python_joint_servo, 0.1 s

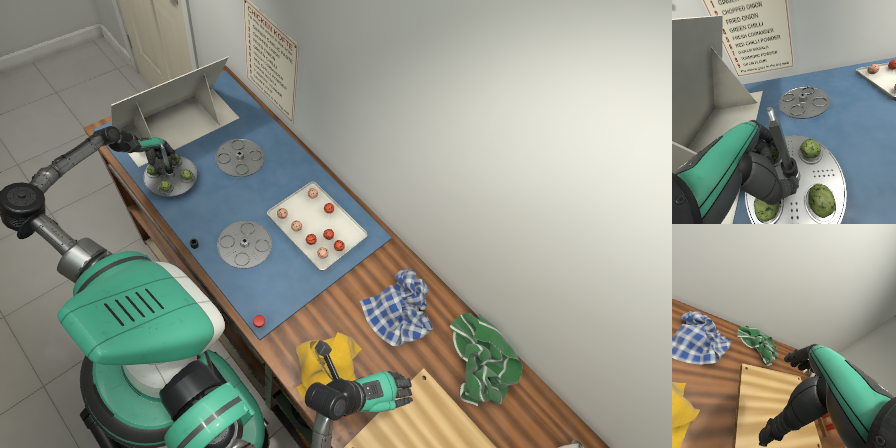R joints 107 98 -49 134 -101 98 -127, 378 -387 304, 21 -11 -97, 88 -41 24, 96, tips 15 -12 123, 21 106 124, 4 106 125, -13 107 122, -28 104 102. L joints 65 115 -72 89 143 -46 -21, 392 594 82, 12 -42 -90, -96 -26 -1, 21, tips 15 -22 124, 16 -70 126, 7 -44 66, -10 -43 58, -22 -40 53. Torso joints 204. Base. Camera 67 -382 1354, 42 31 -85, 74 -66 13
right.servo_j([1.862, 1.716, -0.859, 2.336, -1.770, 1.709, -2.215])
right.gripper.move(0.096)
right.move_thumb(0.015, -0.012, 0.123)
right.move_index(0.021, 0.106, 0.124)
right.move_middle(0.004, 0.106, 0.125)
right.move_ring(-0.013, 0.107, 0.122)
right.move_little(-0.028, 0.104, 0.102)
left.servo_j([1.138, 1.999, -1.260, 1.554, 2.488, -0.802, -0.362])
left.gripper.move(0.021)
left.move_thumb(0.015, -0.022, 0.124)
left.move_index(0.016, -0.070, 0.126)
left.move_middle(0.007, -0.044, 0.066)
left.move_ring(-0.010, -0.043, 0.058)
left.move_little(-0.022, -0.040, 0.053)
torso.move(0.204)
base.move(0.000, 0.000, 0.000)

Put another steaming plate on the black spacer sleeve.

left.servo_j([1.137, 2.000, -1.252, 1.551, 2.486, -0.809, -0.357])
left.move_thumb(0.015, -0.021, 0.124)
left.move_index(0.016, -0.072, 0.126)
left.move_middle(0.006, -0.043, 0.073)
left.move_ring(-0.010, -0.040, 0.063)
left.move_little(-0.021, -0.040, 0.058)
